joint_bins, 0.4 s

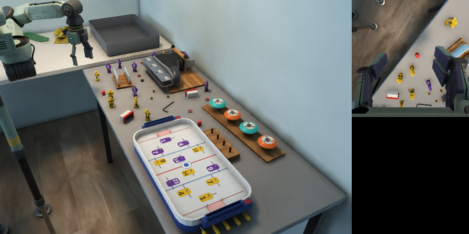R joints -85 102 63 135 -118 -100 9, 515 77 959, 0 0 -100, 89 45 0, 84. Torso joints 618. Base. Camera 89 -1317 1608, 47 66 -59, 82 -58 0

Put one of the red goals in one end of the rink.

142 135 137 130 130 139 171 178 128 128 128 128
